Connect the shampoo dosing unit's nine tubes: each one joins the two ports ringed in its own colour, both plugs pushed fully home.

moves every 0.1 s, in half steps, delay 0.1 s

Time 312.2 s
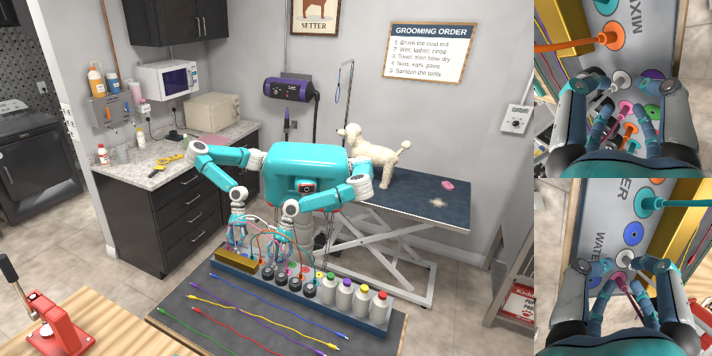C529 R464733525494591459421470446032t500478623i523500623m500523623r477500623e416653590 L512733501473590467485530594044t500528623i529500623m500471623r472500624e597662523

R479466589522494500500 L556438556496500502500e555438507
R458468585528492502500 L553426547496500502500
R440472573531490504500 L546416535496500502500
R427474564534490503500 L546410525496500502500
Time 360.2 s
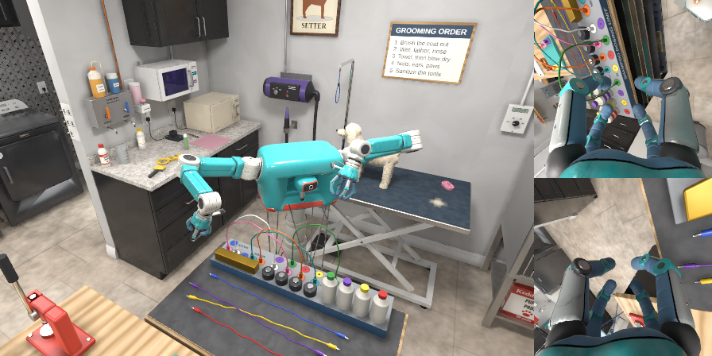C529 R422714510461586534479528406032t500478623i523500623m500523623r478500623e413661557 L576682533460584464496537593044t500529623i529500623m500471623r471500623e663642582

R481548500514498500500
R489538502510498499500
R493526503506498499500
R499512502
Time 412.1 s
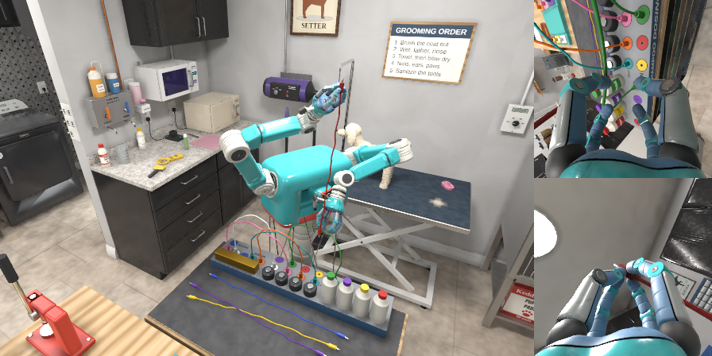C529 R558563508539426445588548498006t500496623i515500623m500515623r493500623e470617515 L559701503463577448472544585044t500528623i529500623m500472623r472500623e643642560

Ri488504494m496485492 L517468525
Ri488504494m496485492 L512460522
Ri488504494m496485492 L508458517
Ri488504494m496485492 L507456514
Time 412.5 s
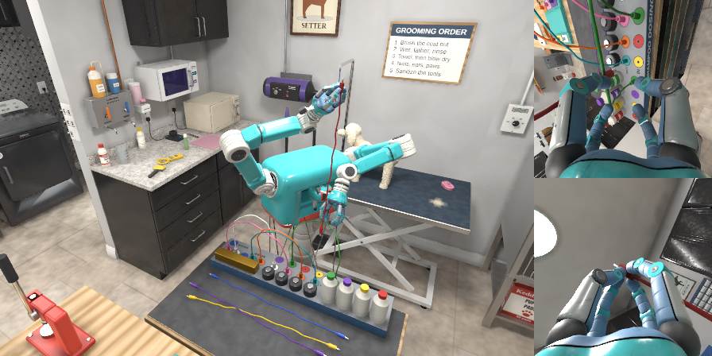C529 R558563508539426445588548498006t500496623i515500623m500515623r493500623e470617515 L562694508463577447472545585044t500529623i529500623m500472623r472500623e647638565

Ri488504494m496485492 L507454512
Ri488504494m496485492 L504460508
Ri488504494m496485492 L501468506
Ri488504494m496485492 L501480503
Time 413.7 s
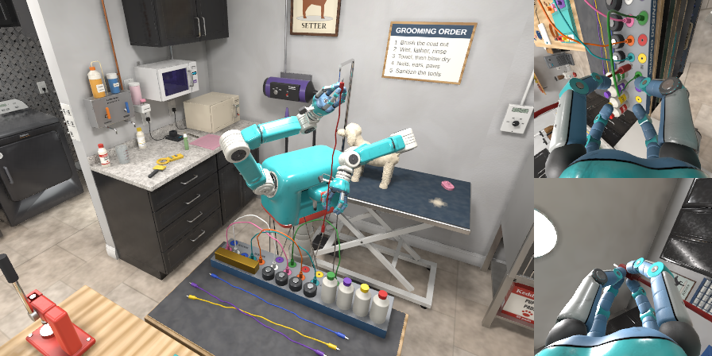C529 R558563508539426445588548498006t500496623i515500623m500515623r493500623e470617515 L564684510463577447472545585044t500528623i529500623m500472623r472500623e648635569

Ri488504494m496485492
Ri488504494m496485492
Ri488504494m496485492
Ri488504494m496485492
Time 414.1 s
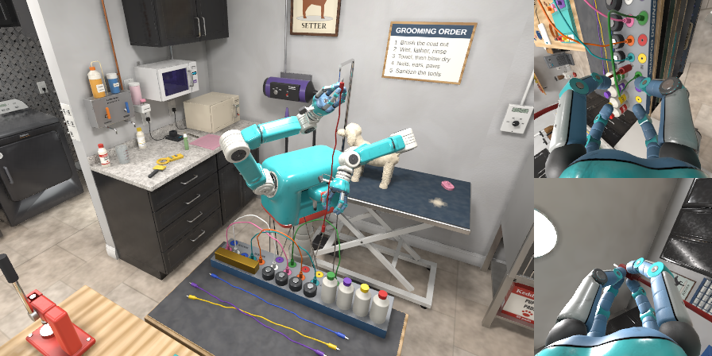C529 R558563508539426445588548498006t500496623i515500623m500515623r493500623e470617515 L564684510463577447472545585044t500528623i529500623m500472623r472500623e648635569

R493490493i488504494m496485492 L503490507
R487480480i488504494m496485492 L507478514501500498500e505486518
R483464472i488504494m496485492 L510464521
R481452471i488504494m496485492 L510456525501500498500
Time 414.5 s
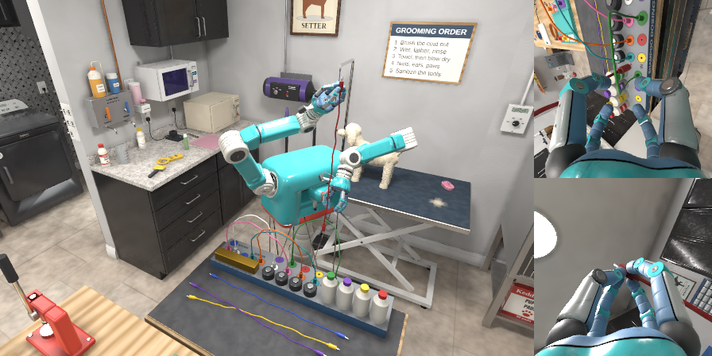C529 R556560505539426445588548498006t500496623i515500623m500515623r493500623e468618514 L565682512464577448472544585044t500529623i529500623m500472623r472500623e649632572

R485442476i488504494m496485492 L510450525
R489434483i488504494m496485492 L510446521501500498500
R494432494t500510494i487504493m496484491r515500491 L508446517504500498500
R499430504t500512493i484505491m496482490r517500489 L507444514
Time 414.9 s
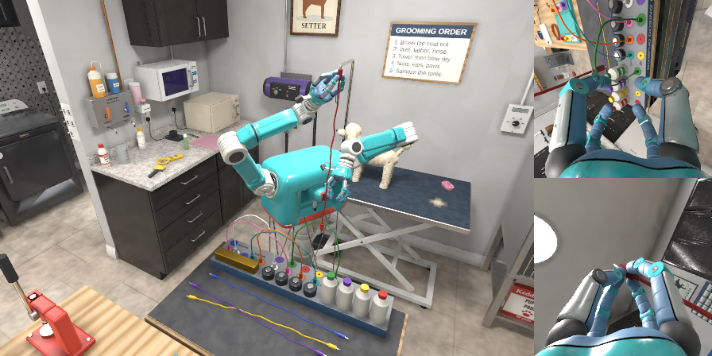C529 R553548500539426445588548498006t500496623i515500623m500515623r493500623e469617515 L567671516465578449472544586044t500529623i529500623m500472623r472500623e651629576

R508436517t500513492i482505490m495481489r519500488e533480512 L504444512501500498500
R513442530i482505490m495480488r519500487e539478514 L502444508501500498500
R518458538i483505490m495481489e537480513 L501448506501500498500
R519476541i483505490m495481489e536486507 L499456502501500498500
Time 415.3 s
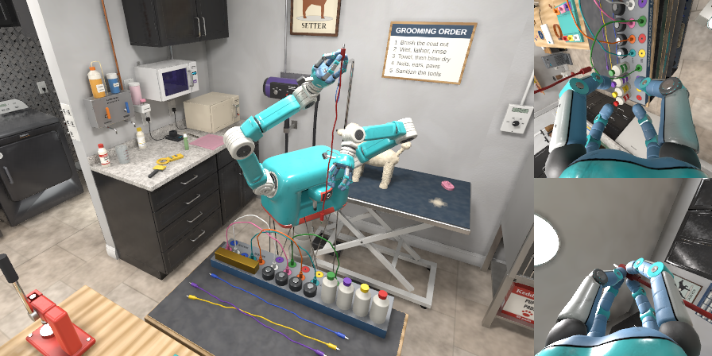C529 R555535504539426445588548498005t500497622i515500623m500515623r493500623e477612518 L568659518466579450473543586044t500529623i529500623m500472623r472500623e650626579

R516488534i483505490m495481489e528492504 L497464501501500498500
R512496525i484505491m495482490r518500488 L497474501
R506498516t500509495i490504495m496487493r513500492 L497482501
Ri490504495m496487493
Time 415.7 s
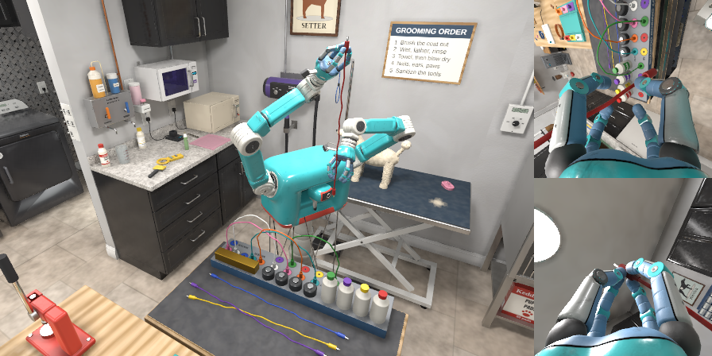C529 R559533510539426445588548498005t500497623i515500622m500515623r493500623e481611519 L568652518466580450473542587044t500529623i529500623m500472623r472500623e648624579

Ri490504495m496485492
Ri489504495m496485492
Ri489504495m496485492
Ri489504495m496485492
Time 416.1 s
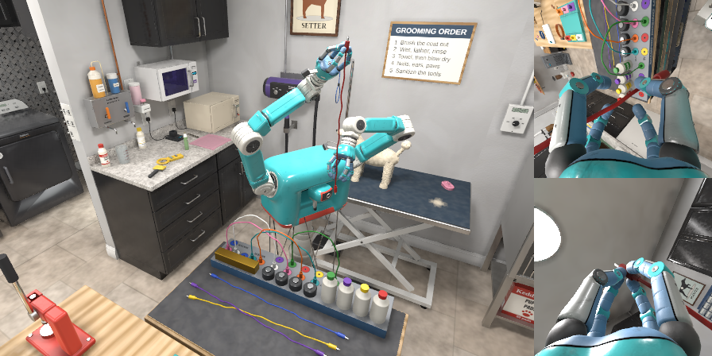C529 R559533511539426445588548498006t500497623i515500623m500515623r493500623e481611519 L568652518466580450473542587044t500529623i529500623m500472623r472500623e648624579

Ri489504495m496485492
Ri489504495m496485492
Ri489504495m496485492
Ri489504495m496485492
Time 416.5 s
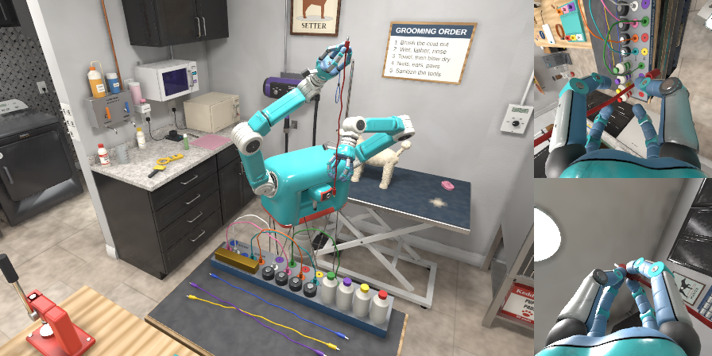C529 R559533511539426445588548498005t500497623i516500623m500515623r493500623e481611519 L568652518466580450473542586044t500529623i529500623m500472623r472500623e648624579

Ri489504495m496485492
Ri489504495m496485492
Ri489504495m496485492
Ri489504495m496485492
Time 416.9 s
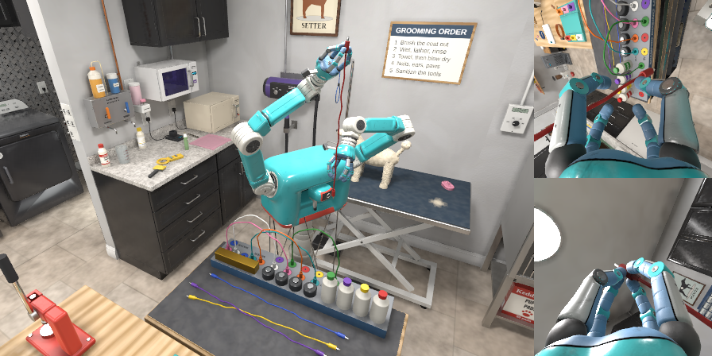C529 R559533511539426445588548498005t500497623i516500623m500515623r493500623e481611519 L568652518466580450473542586044t500529623i529500623m500472623r472500623e648624579

Ri489504495m496485492
Ri489504495m496485492
Ri489504495m496485492
Ri489504495m496485492
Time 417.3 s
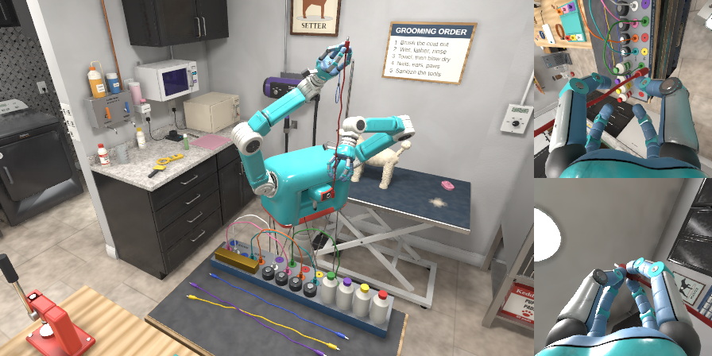C529 R559533511539426445588548498005t500497623i516500623m500515623r493500623e481611519 L568652518466580450473542586044t500529623i529500623m500472623r472500623e648624579

Ri489504495m496485492
Ri489504495m496485492
Ri489504495m496485492
Ri489504495m496485492
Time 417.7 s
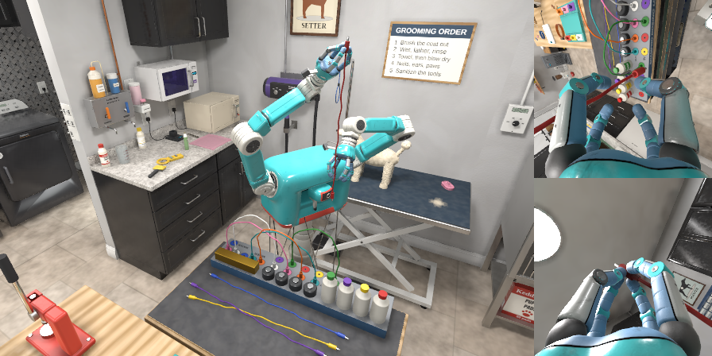C529 R559533511539426445588548498005t500497623i516500623m500515623r493500623e481611519 L568652518466580450473542586044t500529623i529500623m500472623r472500623e648624579

Ri489504495m496485492
Ri489504495m496485492
Ri489504495m496485492
Ri489504495m496485492
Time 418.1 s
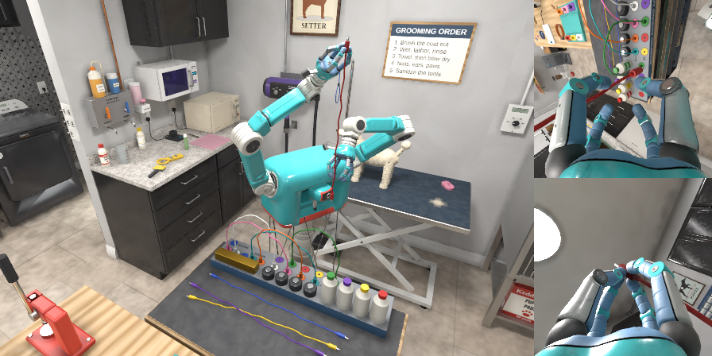C529 R559533511539426445588548498005t500497623i516500623m500515623r493500623e481611519 L568652518466580450473542586044t500529623i529500623m500472623r472500623e648624579

Ri489504495m496485492
Ri489504495m496485492
Ri489504495m496485492
Ri489504495m496485492
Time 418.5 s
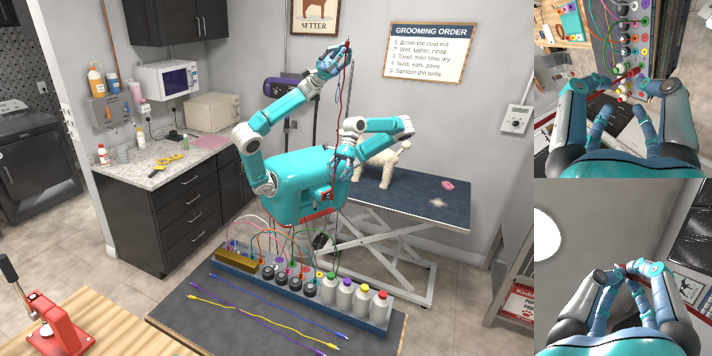C529 R559533511539426445588548498005t500497623i516500623m500515623r493500623e481611519 L568652518466580450473542586044t500529623i529500623m500472623r472500623e648624579

Ri489504495m496485492
Ri489504495m496485492
Ri489504495m496485492
Ri489504495m496485492
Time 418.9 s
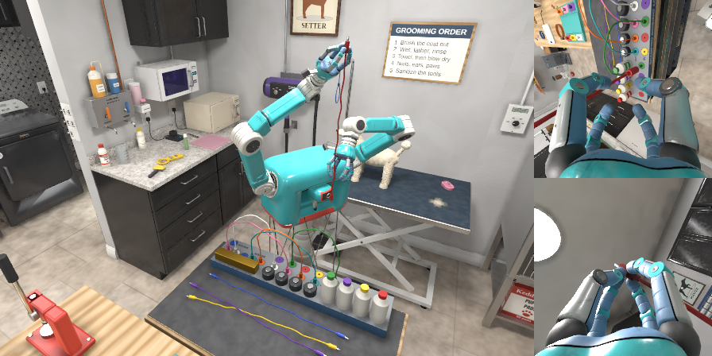C529 R559533511539426445588548498005t500497623i516500623m500515623r493500623e481611519 L568652518466580450473542586044t500529623i529500623m500472623r472500623e648624579

Ri489504495m496485492
Ri489504495m496485492
Ri489504495m496485492
Ri489504495m496485492
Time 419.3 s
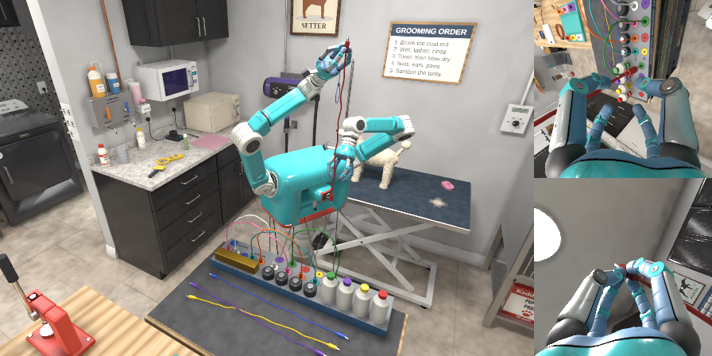C529 R559533511539426445588548498005t500497623i516500623m500515623r493500623e481611519 L568652518466580450473542586044t500529623i529500623m500472623r472500623e648624579

Ri489504495m496485492
Ri489505495m496485492
Ri489505495m496485492
Ri489505495m496485492
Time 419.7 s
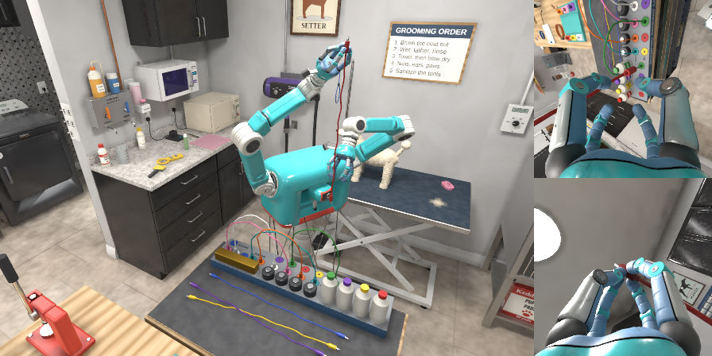C529 R559533511539426445588548498005t500497623i516500623m500515623r493500623e481611519 L568652518466580450473542586044t500529623i529500623m500472623r472500623e648624579

Ri489505495m496485492
Ri489505495m496485492
Ri489505495m496485492
Ri489505495m496485492
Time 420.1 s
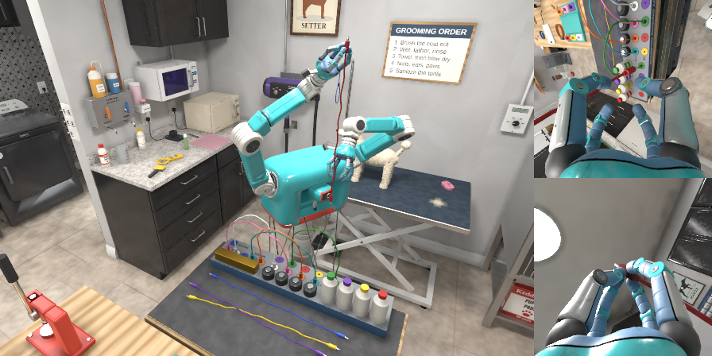C529 R559533511539426445588548498005t500497623i516500623m500515623r493500623e481611519 L568652518466580450473542586044t500529623i529500623m500472623r472500623e648624579

Ri489505495m496485492
Ri489505495m496485492 L498506499
Ri489505495m496485492 L497522498
Ri489505495m496485492 L492540495
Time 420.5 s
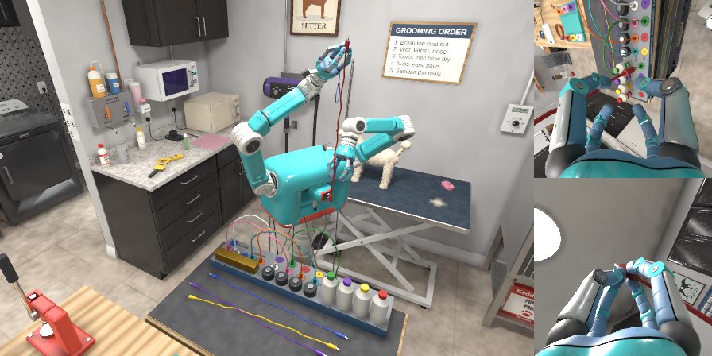C529 R559533511539426445588548498005t500497623i516500623m500515623r493500623e481611519 L567655518466580450473542586044t500529623i529500623m500472623r472500623e648625578

Ri489505495m496485492 L489556488e497510486
Ri489505495m496485492 L487560484
Ri489505495m496485492 L485550483
Ri489505495m496485492 L484536485
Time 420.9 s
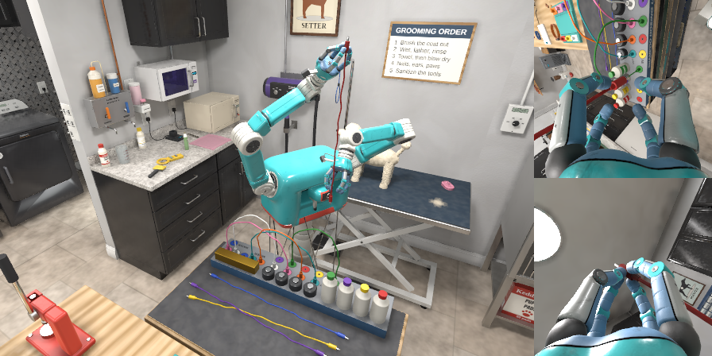C529 R559533510539426445588548498005t500497623i516500623m500515623r493500623e481611519 L565667515466580450473542587044t500529623i529500623m500472623r472500623e647628574

Ri489505495m496485492 L487522487
Ri489505495m496485492 L492510490
Ri489505495m496485492 L496502495
Ri489505495m496485492
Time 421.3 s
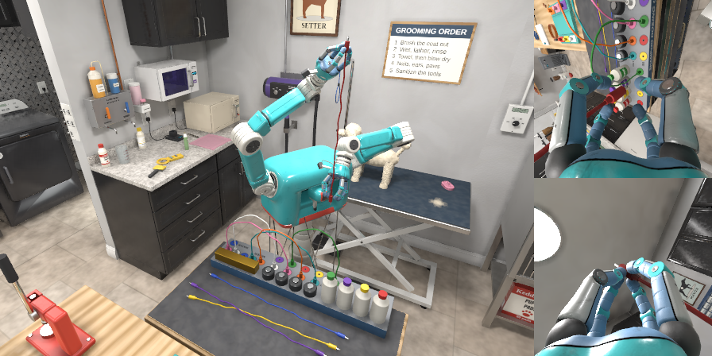C529 R559533511539426445588548498005t500497623i516500623m500515623r493500623e481611519 L563670512466580450473542587044t500529623i529500623m500472623r472500623e645629572

Ri489505495m496485492
Ri489505495m496485492
Ri489505495m496485492 Lt500496500i495500500m500505500r504500500
Ri489505495m496485492 L498496499
Ri489505495m496485492 L499496497t500496500m500505500r504500500
Ri489505495m496485492 Lt500496500i495500500m500505500r504500500
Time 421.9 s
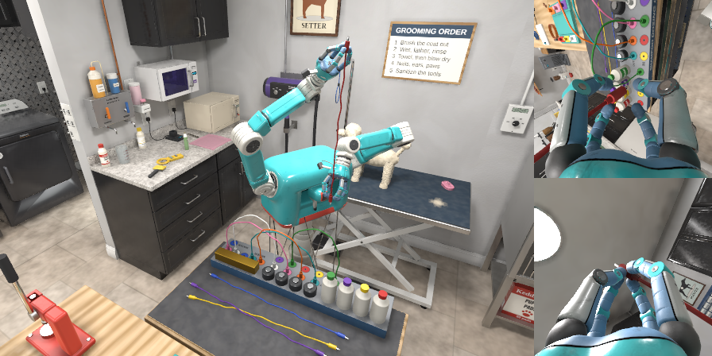C529 R559533511539426445588548498005t500497623i516500623m500515623r493500623e481611519 L563670512466580450473542587036t500525623i525500623m500476623r475500623e645629572

Ri489505495m496485492 Lt500496500i495500500m500505500r504500500
Ri489505495m496485492 Lt500496500i495500500m500505500r504500500
Ri489505495m496485492 Lt500496500i495500500m500505500r504500500
Ri489505495m496485492 Lt500496500i495500500m500505500r504500500
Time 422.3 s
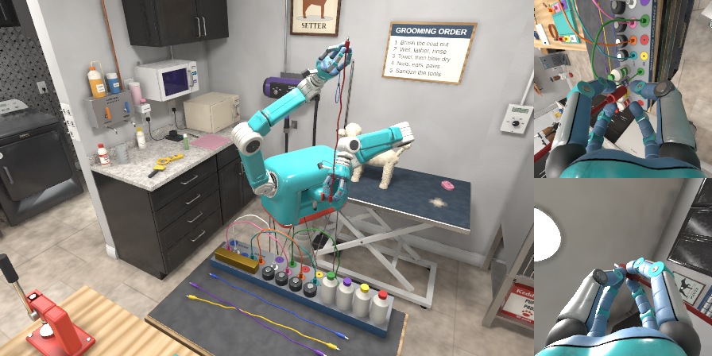C529 R559533511539426445588548498005t500497623i516500623m500515623r493500623e481611519 L563670512466580450473542587026t500520623i520500623m500481623r479500623e645629572

Ri489505495m496485492 Lt500496500i495500500m500505500r504500500
Ri489505495m496485492 Lt500496500i497500500m500503500r504500500
Ri489505495m496485492 Lt500496500i500500499m500500499r505500500
Ri489505495m496485492 Lt500496500m500500499r505500500
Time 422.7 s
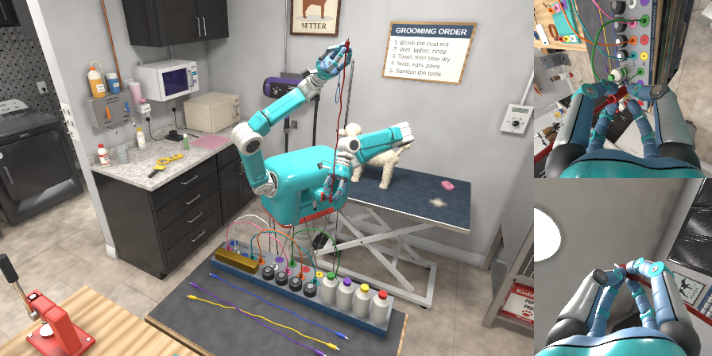C529 R559533511539426445588548498005t500497623i516500623m500515623r493500623e481611519 L563670512466580450473542587019t500515623i518500624m500483624r484500623e645629572

Ri489505495m496485492 Lt500496500i500500499r505500500
Ri489505495m496485492 Lt500496500r505500500
Ri489505495m496485492 Lt500496500i500500501r505500500
Ri489505495m496485492 Lt500496500i500500501r505500500
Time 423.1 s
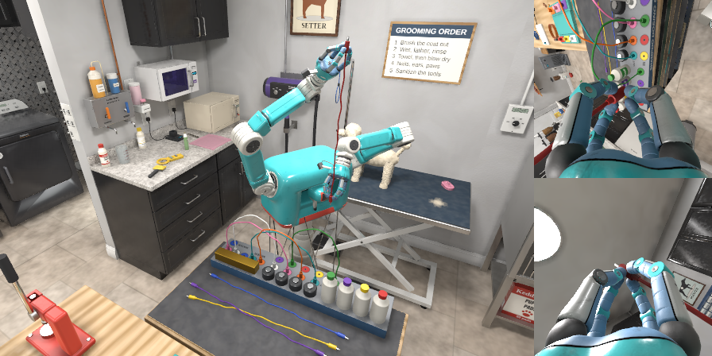C529 R559533511539426445588548498005t500497623i516500623m500515623r493500623e481611519 L563670512466580450473542587015t500511623i518500623m500482623r489500623e645629572

Ri489505495m496485492 Lt500496500i499500500r505500500
Ri489505495m496485492 Lt500496500i499500499r505500500
Ri489505495m496485492 Lt500495500r506500500
Ri489505495m496485492 Lt500497499i498500499r503500498
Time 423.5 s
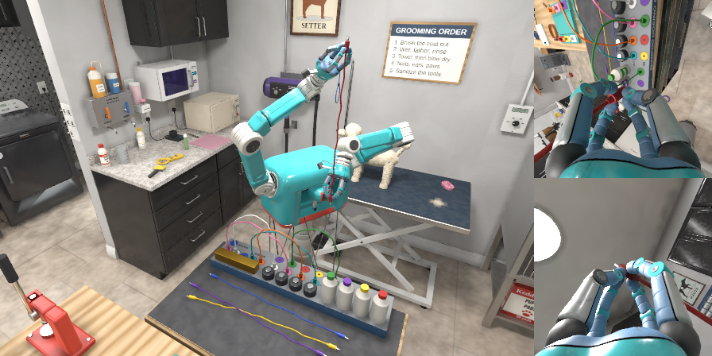C529 R559533511539426445588548498005t500497623i516500623m500515623r493500623e481611519 L563670512466580450473542587012t500507624i518500623m500482623r492500625e645629572

Ri489505495m496485492 Lt500491494i485500493m500514493r515500490
Ri489505495m496485492 Lt500482486i472500483m500527483r527500477
Ri489505495m496485492 Lt500476480i465500474m500534474r534500468
Ri489505495m496485492 Li467500475
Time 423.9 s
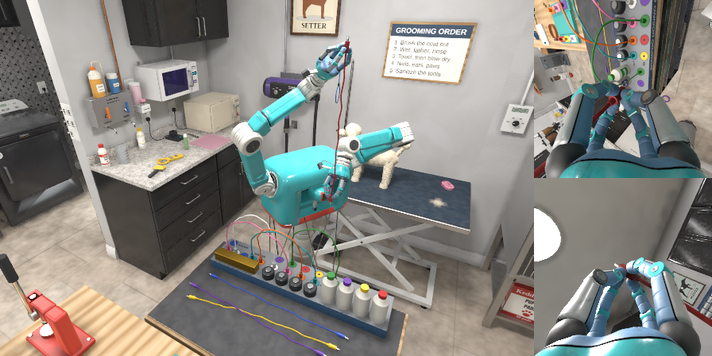C529 R559533511539426445588548498005t500497623i516500623m500515623r493500623e481611519 L563670512466580450473542587006t500505622i515500622m500485622r495500622e645629572

Ri489505495m496485492 Lm500532476
Ri489505495m496485492 Lt500479483i468500476 B500500499
Ri489505495m496485492 B497500491
Ri489505495m496485492 B493500475
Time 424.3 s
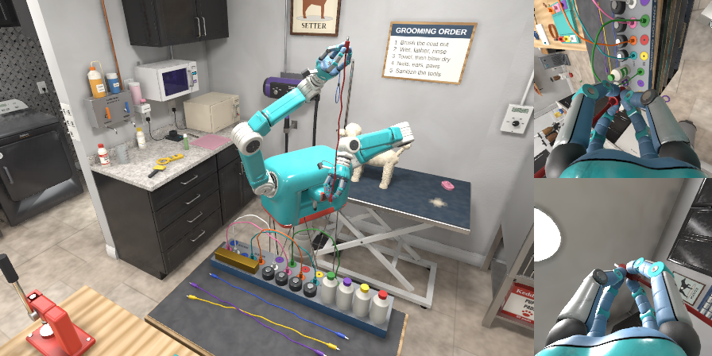C529 R558533510538426444588548497005t500497623i516500623m500515623r493500623e480611520 L562670511466580451474542587005t500504621i514500622m500486622r495500622e644629572

Ri489505495m496485492 L494496506 B488500457
Ri489505495m496485492 B484499444
R494498506500502500500i489505495m496485492 B483498436
Ri489505495m496485492 B483496431
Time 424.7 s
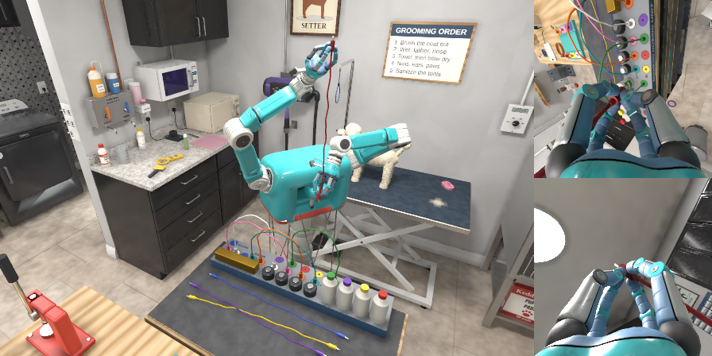C529 R544533518530426440587548485005t500497623i516500623m500515623r493500623e469611536 L549670518460580455486543589005t500504621i514500622m500486622r495500622e638629565

Ri489505495m496485492 B484496431
Ri489505495m496485492 B486495437
Ri489505495m496485492 B490493450
R502498497i489505495m496485492 B495491468
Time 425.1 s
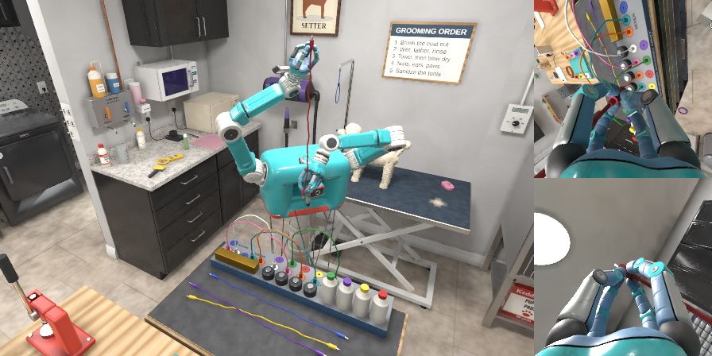C529 R532533525521426436584548473005t500497623i516500623m500515623r493500623e460611554 L536670524454580461498543590005t500504621i514500622m500486622r495500622e631629559

Ri489505495m496485492
R503498495i489505495m496485492
Ri489505495m496485492 L503496502
Ri489505495m496485492
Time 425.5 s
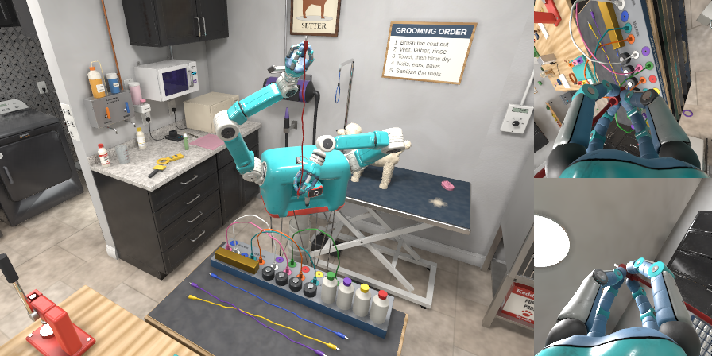C529 R530533523519427435583548470005t500497623i516500623m500515623r493500623e458611556 L534670524453580463501542591005t500504621i514500622m500486622r495500622e630629556

Ri489505495m496485492
Ri489505495m496485492
Ri489505495m496485492
Ri489505495m496485492
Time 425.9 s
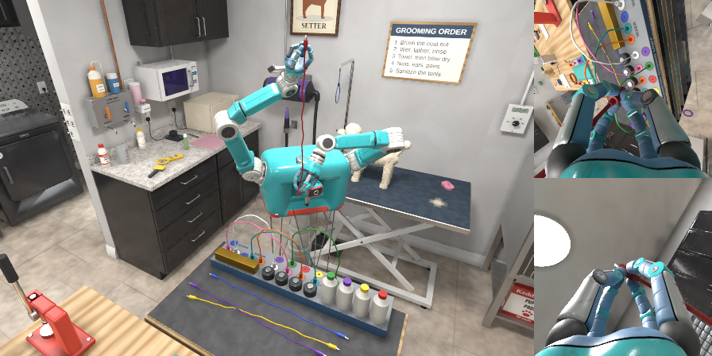C529 R529533524519426435583548470005t500497623i516500623m500515623r493500623e458611556 L533670524453580463501542591005t500504621i514500622m500486622r495500622e630629556

Ri489505495m496485492
Ri489505495m496485492 B500500500
Ri489505495m496485492
Ri489505495m496485492
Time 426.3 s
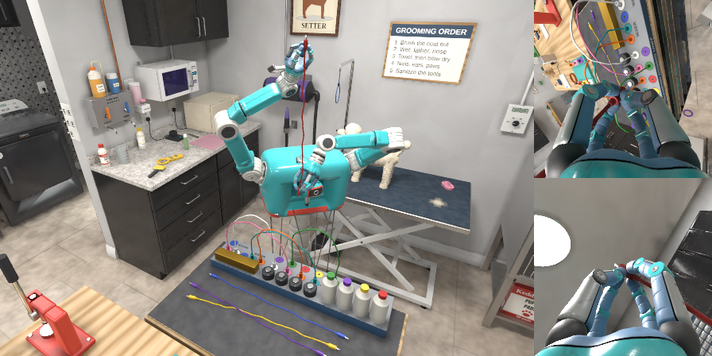C529 R529533524519426435583548470005t500497623i516500623m500515623r493500623e458611556 L533670524453580463501542591005t500504621i514500622m500486622r495500622e630629556

Ri489505495m496485492
R498502503502498501500i489505495m496485492 L502498501
R496514499507494500500i489505495m496485492 L508504496500498500500
R492530495516488498500i489505495m496485492 L515510488501496498500
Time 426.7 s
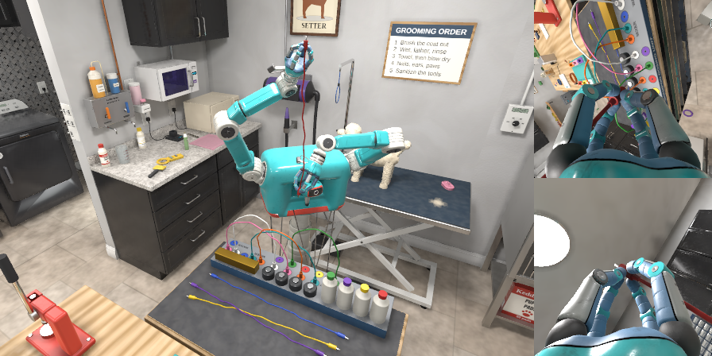C529 R529535524521428434583549473005t500497623i516500623m500515623r493500623e457611556 L534671523453580463500542591005t500504621i514500622m500486622r495500622e631629556

R487548491523482498500i489505495m496485492 L521514483501496498500
R482564491530478498500i489505495m496485492 L525516480501494498500
R480574487537478495500i489505495m496485492 L531518478503494499500
R483578486540478493500t500510494i487505494m495483491r515500491 L536522474503492499500
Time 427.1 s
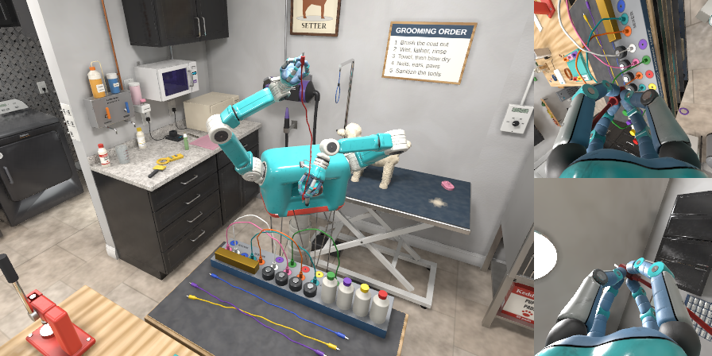C529 R526549521530443423587550497005t500497623i516500623m500515623r493500623e448616555 L540675519455581462497541591005t500504621i514500622m500486622r495500622e634632555

R485580486543478493500t500511493i485505492m495482490r517500489e459522504 L539526470501492498500
R487580487545482489500t500513492i483505491m495480489r519500488e465518506 L540528469501492498500
R487578487547486488500i483505490m495480488r519500487e474516502 L543528468501490498500
R492578487547490488500i483505490m495480488 L544528466501490498500
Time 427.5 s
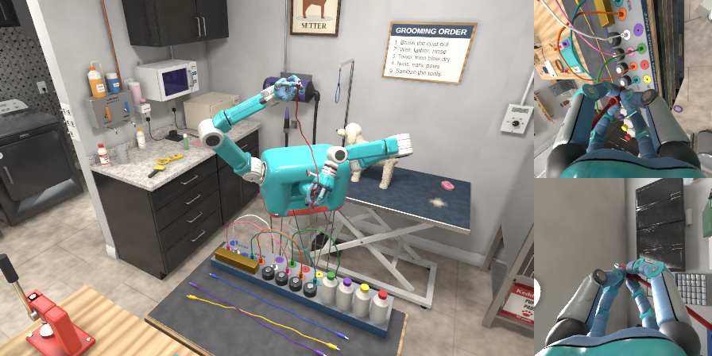C529 R523568517538468413589538525005t500497622i515500622m500515623r493500623e441620555 L549681512459582460491540591005t500504621i514500622m500486622r495500622e640636554

R493578488546494485500t500512492i483505491m495481489 L544530466503492499500
R493576488546498480500i484505491m495481489 L544530466504490498500
R496576488545500479500i484505491m495481489 L544528466502490497500i468500475
R498574489543504478500i484505491m495481489 L541528467501492498500
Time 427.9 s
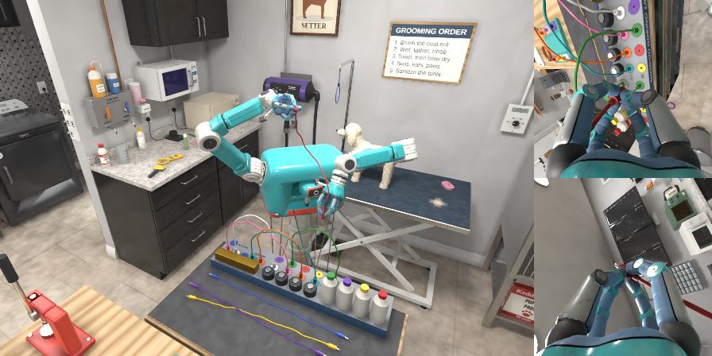C529 R522586514538494408592514537005t500497622i515500622m500515623r493500623e438623554 L558688504463583459486538591005t500504621i514500622m500486622r495500622e645640553

R500574488541508477500i484505491m495481489e501502496 L544528466501490498500e519514500
R504574491540510476500i484505491m495481489e503500495 L544528466501490498500e516512501
R503574492539512473500i484505491m495481489e507500490 L543528468503492499500
R504574491538516472500i484505491m495481489e510500488 L543528468504492498500
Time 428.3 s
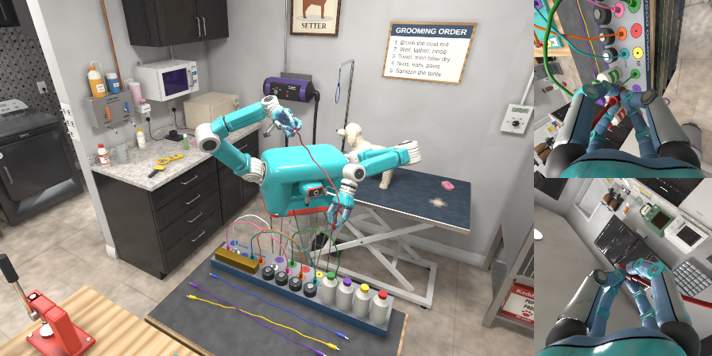C529 R522604511533516407594485530005t500497622i515500622m500515623r493500623e439623552 L568696496466584458480537591005t500504621i514500622m500486622r495500622e650644553

R508574488536518471500i484505491m495481489e514500485 L542528465502490497500
R511574491534520470500i484505492m495481489e515500484 L541530467501490498500
R512574493533522469500i484505492m495481489 L543528468501490498500
R512574493531524468500i484505492m495481489 L543528468501490498500
